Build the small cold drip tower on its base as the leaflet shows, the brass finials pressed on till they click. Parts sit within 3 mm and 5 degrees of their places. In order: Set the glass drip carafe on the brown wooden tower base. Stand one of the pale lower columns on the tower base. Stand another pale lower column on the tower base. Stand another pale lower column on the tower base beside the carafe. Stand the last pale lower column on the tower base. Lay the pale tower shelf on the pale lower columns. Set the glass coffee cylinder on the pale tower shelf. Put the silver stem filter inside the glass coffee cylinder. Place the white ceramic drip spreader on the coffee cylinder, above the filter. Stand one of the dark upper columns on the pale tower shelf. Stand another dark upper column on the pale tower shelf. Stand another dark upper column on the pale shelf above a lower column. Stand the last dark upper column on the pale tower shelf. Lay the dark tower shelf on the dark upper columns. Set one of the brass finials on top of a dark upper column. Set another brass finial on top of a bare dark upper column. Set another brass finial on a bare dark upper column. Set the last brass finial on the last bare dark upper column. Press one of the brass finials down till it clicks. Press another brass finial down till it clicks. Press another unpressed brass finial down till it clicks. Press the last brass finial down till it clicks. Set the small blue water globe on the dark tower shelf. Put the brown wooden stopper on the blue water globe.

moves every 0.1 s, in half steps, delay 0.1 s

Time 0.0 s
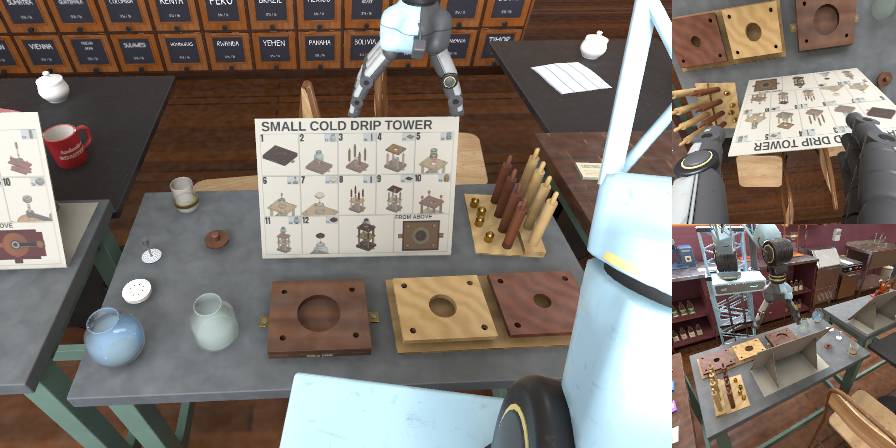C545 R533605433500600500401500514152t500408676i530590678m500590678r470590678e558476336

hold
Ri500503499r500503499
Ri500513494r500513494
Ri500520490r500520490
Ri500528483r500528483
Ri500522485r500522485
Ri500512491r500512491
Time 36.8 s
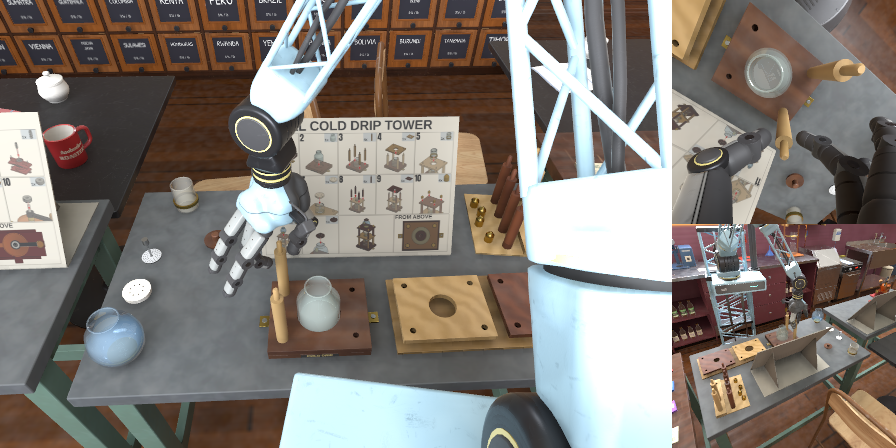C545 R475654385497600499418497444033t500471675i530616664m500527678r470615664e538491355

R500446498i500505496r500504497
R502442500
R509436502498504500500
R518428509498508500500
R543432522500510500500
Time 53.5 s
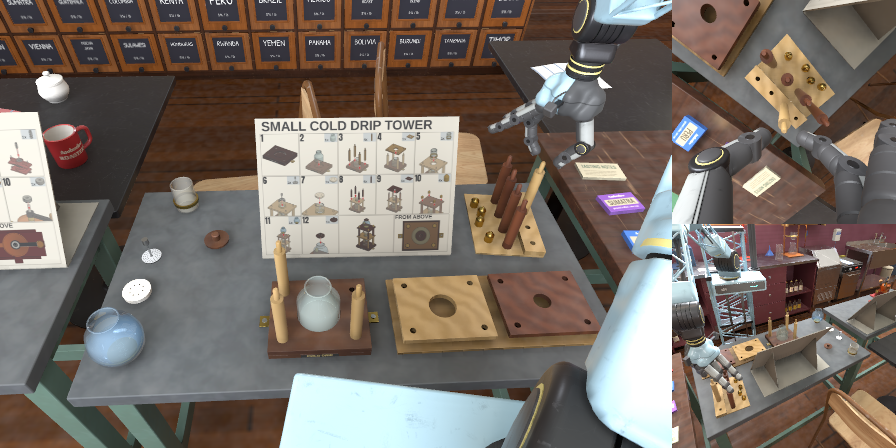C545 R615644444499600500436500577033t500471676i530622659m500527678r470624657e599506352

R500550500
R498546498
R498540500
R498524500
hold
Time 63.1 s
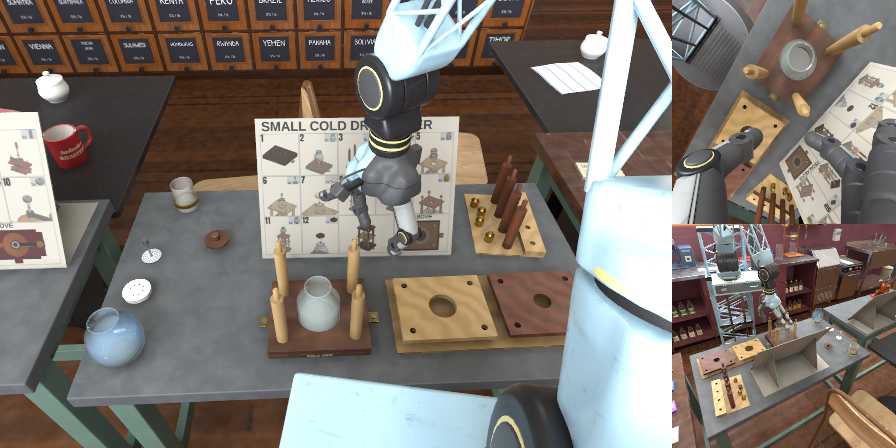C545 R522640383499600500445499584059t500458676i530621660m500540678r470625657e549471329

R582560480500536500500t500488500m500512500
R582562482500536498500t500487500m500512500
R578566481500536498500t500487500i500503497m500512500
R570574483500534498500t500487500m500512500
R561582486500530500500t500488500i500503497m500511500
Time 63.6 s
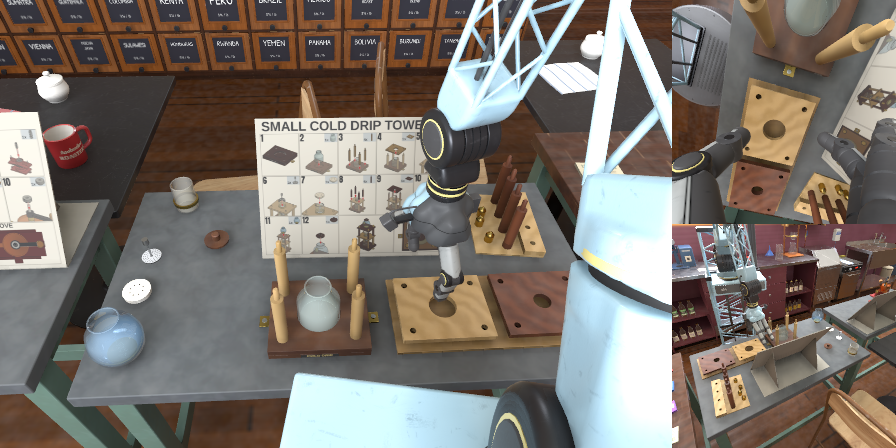C545 R546659377499600500480500598098t500439676i530619662m500560678r470625657e555481344

R543578490502524500500t500487500i500503497m500511500
R523566494502516498500t500487500i500506494m500511500
R508544499m500511500
R502518500500502498500t500489500m500511499
R500502500t500489500m500511499
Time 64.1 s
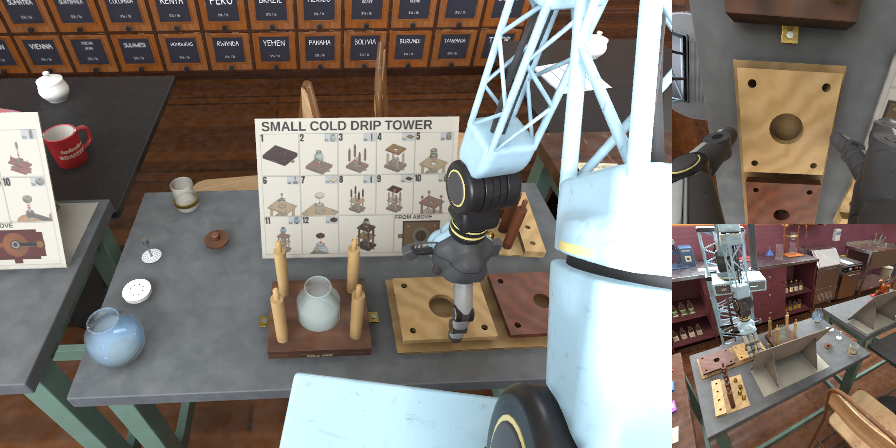C545 R554676375499600500495500600130t500423676i530618662m500576679r470625657e556492356

Rt500493501m500509500
Rt500495500
Rt500496499
hold
R500502500t500497500
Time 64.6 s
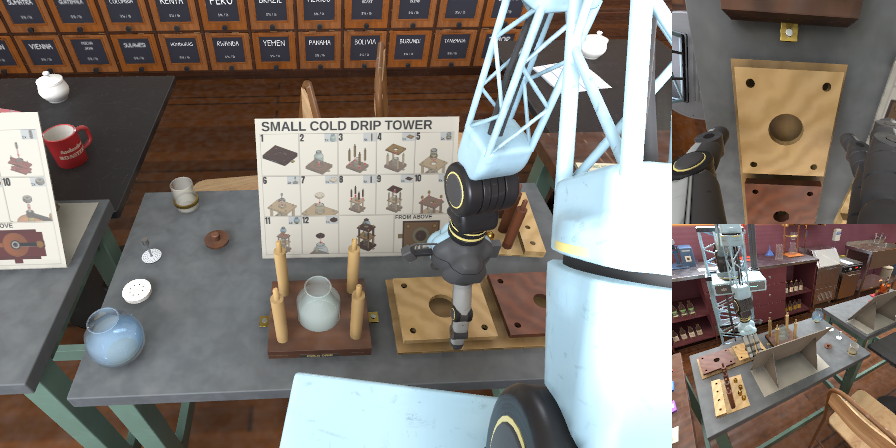C545 R554676375500600500496500600152t500412676i530619662m500588678r470625657e555492356

R500514502
R499528504
R499534504
R500530502
R502516502
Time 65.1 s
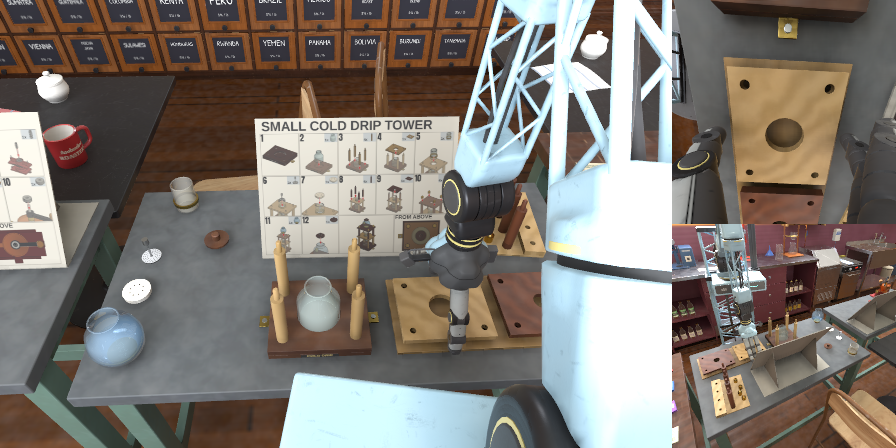C545 R554681376500600500496500600152t500409676i530619662m500588678r470625657e554496360

R500506500
hold
hold
Rt500501500m500499500
Rt500504500m500496500
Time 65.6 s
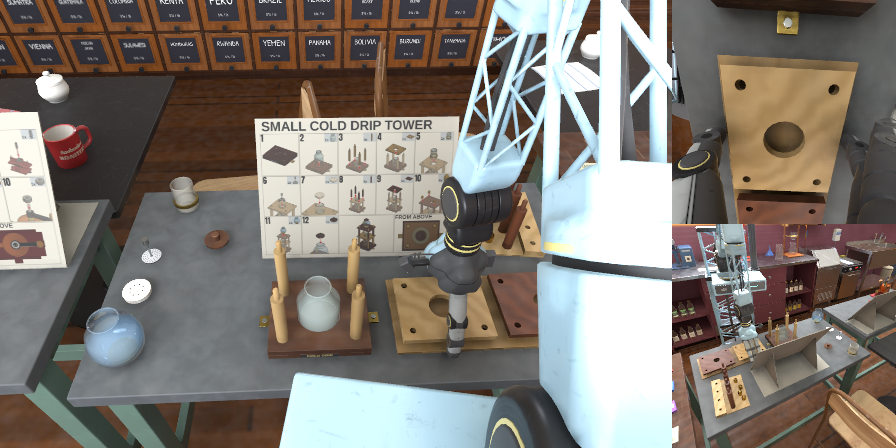C545 R554683376500600500496500600152t500411676i530619662m500586679r470625657e553499362

Rt500504500m500496500
Rt500504500m500496500
Rt500504499m500496499
Rm500496499
Rt500503500m500499500
Rt500503501i500505495m500492502
Rt500516505i500502498m500472505r500495504
Rt500528506i500499501m500453503r500493506
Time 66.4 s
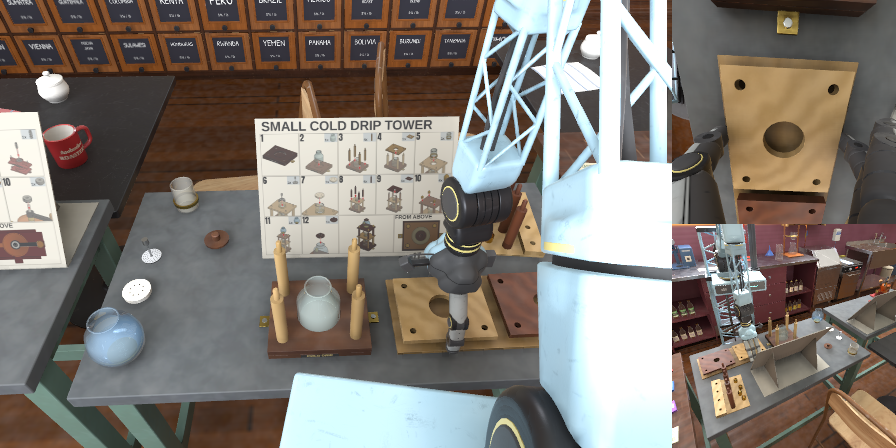C545 R554683376500600500496500600141t500416676i530619662m500580678r470625657e553499362

Rt500533505i500495504m500449501r500493506
Rt500534504i500494504m500449500r500492506
R500498500i500494504r500492506
R500478500i500494504m500448500r500492506
R500454500i500492505r500492505
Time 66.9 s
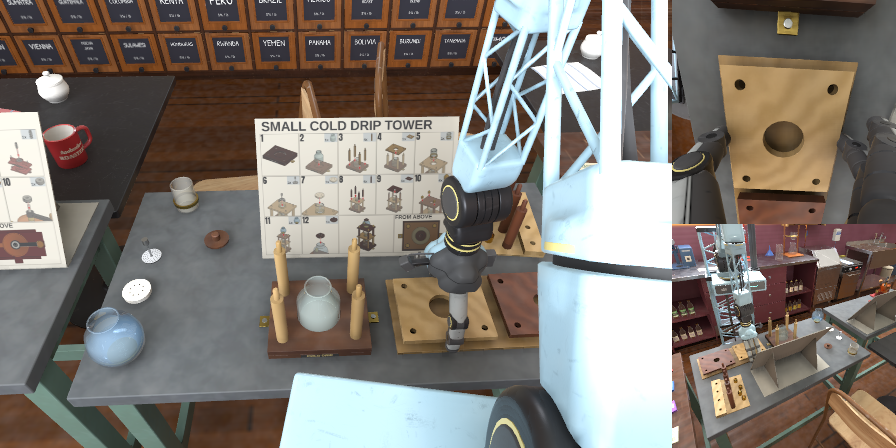C545 R554682376500600500496500600137t500418677i530611668m500579679r470613666e553498362

R498426498r500492505
R494408499i500494503r500493504
R485400499i500496502r500493504
R477400498i500496502r500494503
R467404498t500532504i500495502r500495502
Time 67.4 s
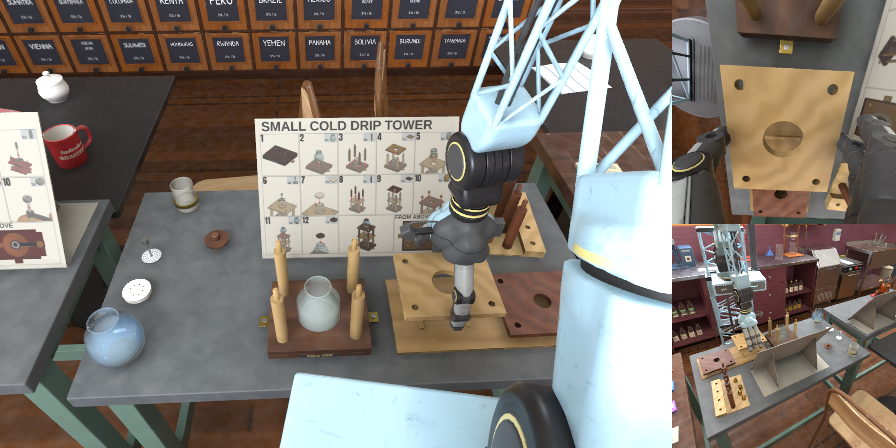C545 R551658376500600500496500600137t500418676i530601674m500578679r470601674e555478340

R456408496
R442418495i500496502r500496502
R428430495
R416448496
R407464495
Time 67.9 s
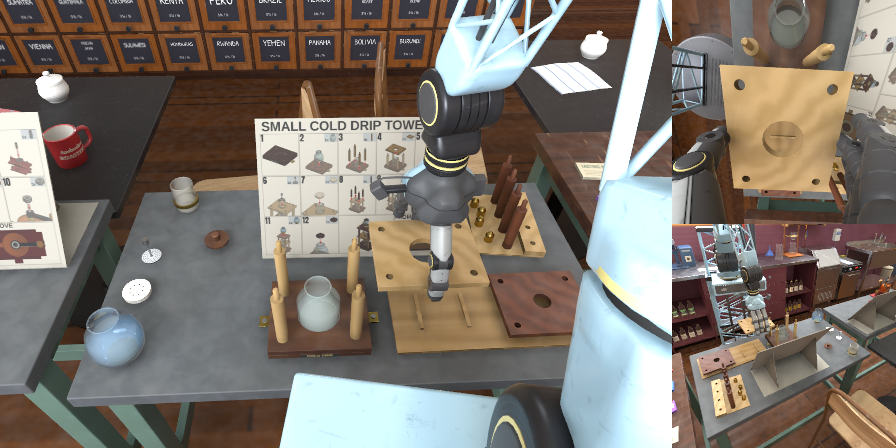C545 R537638375500600500496500600137t500418677i530596676m500578679r470596676e549467323

R403480494
R399488495
R397492493
R399496495
R405504494
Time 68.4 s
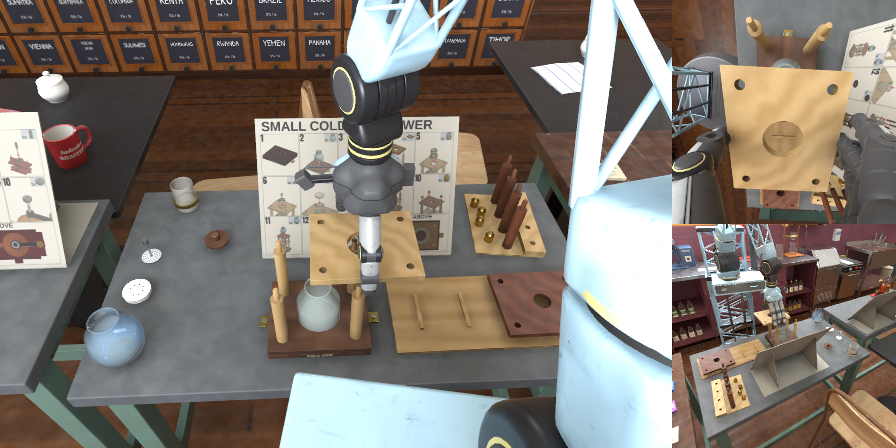C545 R510634373500600500496500600137t500418677i530596676m500578679r470595676e537466319

R413514494
R440526497
R471534499e482520534
R492524500500502502500e494514523
Re501504508
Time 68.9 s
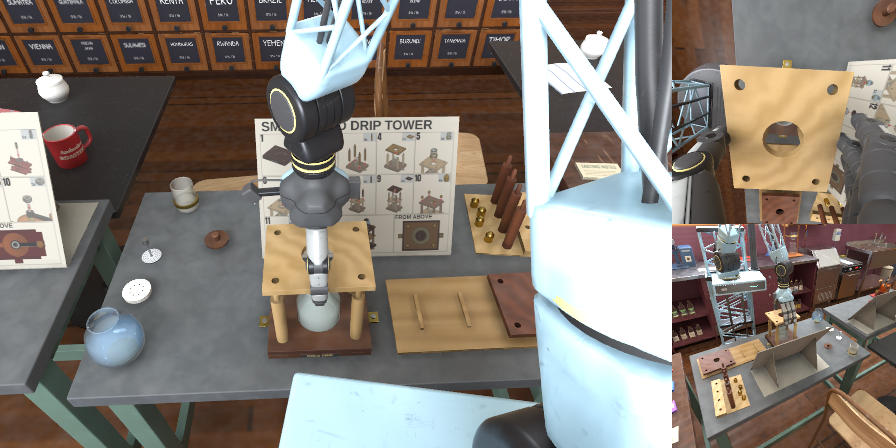C545 R493640372500600500496500600137t500418677i530596676m500578679r470595676e527470325

hold
hold
hold
hold
R500500500
R500504502
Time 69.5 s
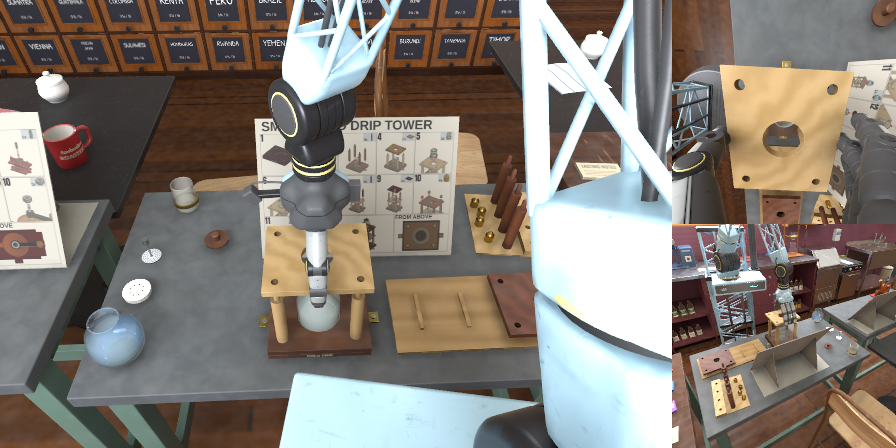C545 R493640372500600500497500600137t500418677i530596676m500578679r470595676e527470326

R500508502
R500510502
R498510502
R498508502
R500508500
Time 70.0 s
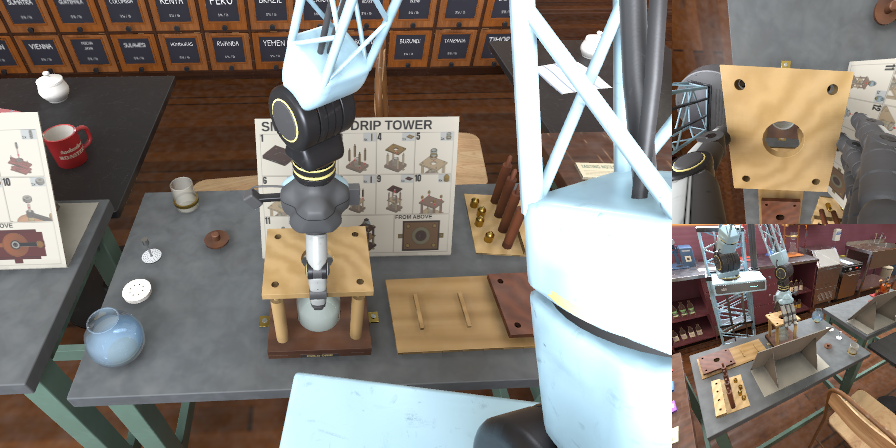C545 R493643373500600500497500600137t500418677i530596676m500578679r470595676e526472328

R502508500
R502510500
R500510500
R500508500
R500508500
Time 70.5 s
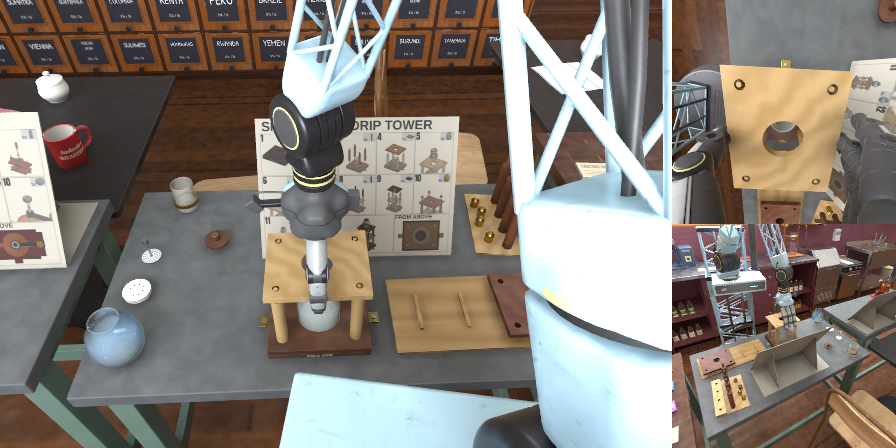C545 R493646373500600500497500600137t500418677i530596676m500578679r470595676e525473330

R500508500
R500510500
R500510500
R500508500
R500506500
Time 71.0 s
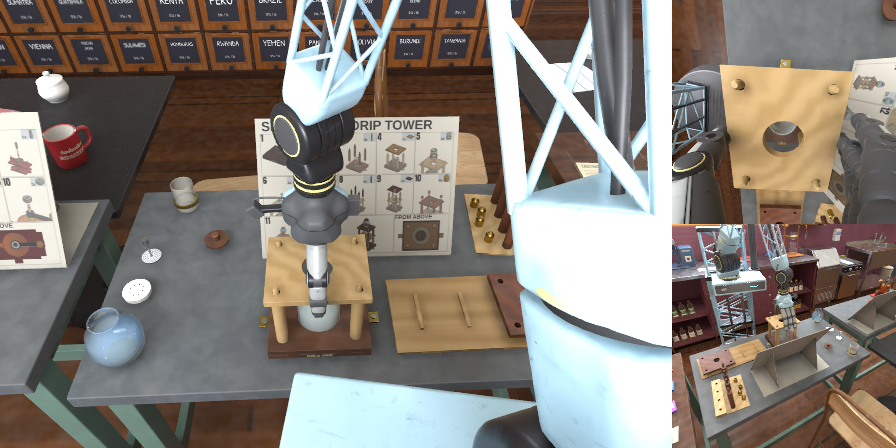C545 R493649373500600500497500600137t500418677i530596676m500578679r470595676e524475332

hold
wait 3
Rt500516503m500474503
Rt500499500m500500501
Rm500501500
hold
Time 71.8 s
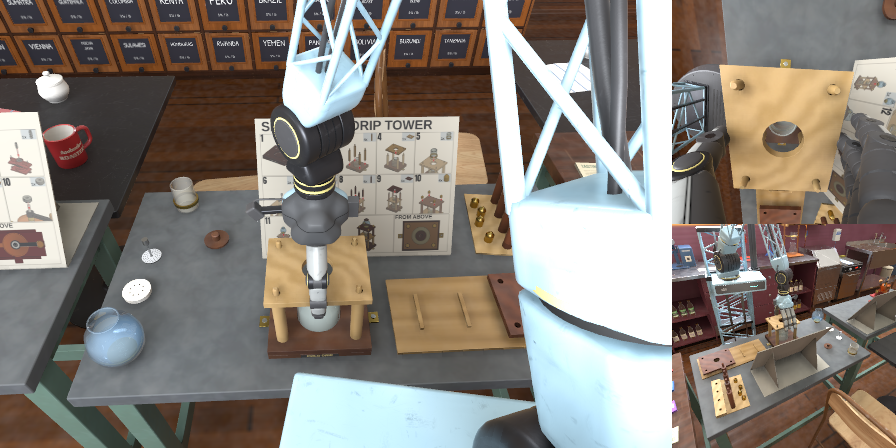C545 R493649373500600500497500600139t500417677i530596676m500579679r470595676e523475333

Rt500500501m500499500
Rt500499501m500500501
Rt500496501i500502499m500504501r500502499
Rt500494499i500515492m500507500r500515492
Rt500496499i500517490r500519489
Ri500516490r500518489
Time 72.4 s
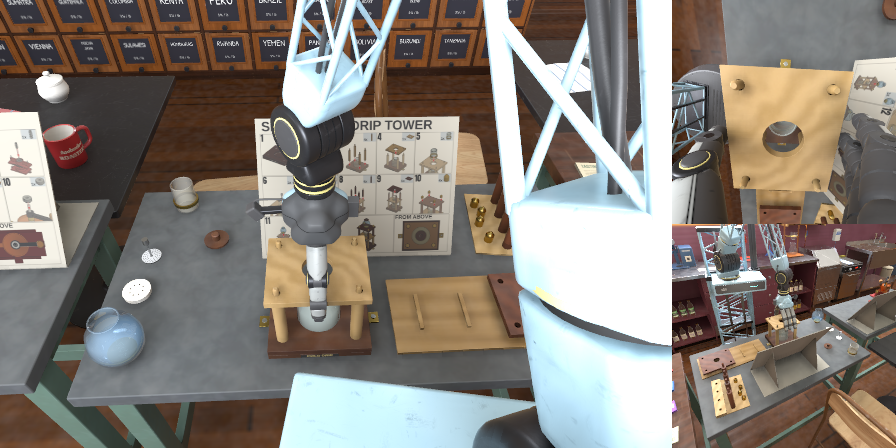C545 R493649373500600500497500600151t500412677i530600674m500585679r470599675e523475333

R500492500i500513490r500514490
R502474500i500512490r500511491
R502462498i500509492r500508493
R502460498
R500470500i500503498
